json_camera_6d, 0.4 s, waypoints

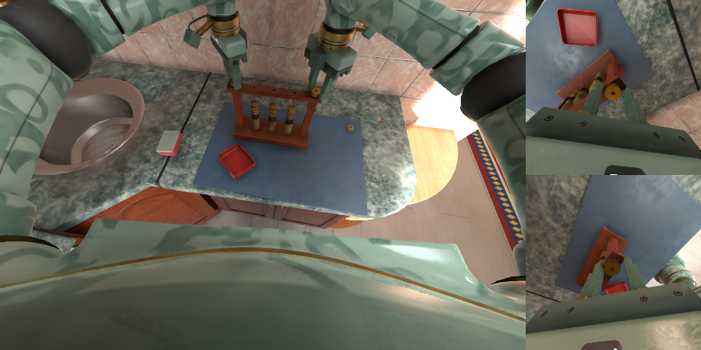R 150 -233 486, -1 44 90, 54 76 -37, 37. L -84 -274 504, 0 43 90, -49 -78 38, 37. Base. Camera 559, 0 -44 -90
{"right": {"position": [0.150, -0.233, 0.486], "rotation": [0.844, -0.477, 0.245, 0.536, 0.759, -0.369], "gripper": 0.037}, "left": {"position": [-0.084, -0.274, 0.504], "rotation": [-0.870, 0.445, -0.213, -0.493, -0.784, 0.376], "gripper": 0.037}, "base": [0.000, 0.000, 0.000]}

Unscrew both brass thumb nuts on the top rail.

{"right": {"position": [0.150, -0.233, 0.487], "rotation": [0.963, 0.243, -0.114, -0.268, 0.863, -0.427], "gripper": 0.037}, "left": {"position": [-0.085, -0.273, 0.505], "rotation": [-0.946, -0.291, 0.140, 0.323, -0.853, 0.409], "gripper": 0.037}, "base": [0.000, 0.000, 0.000]}
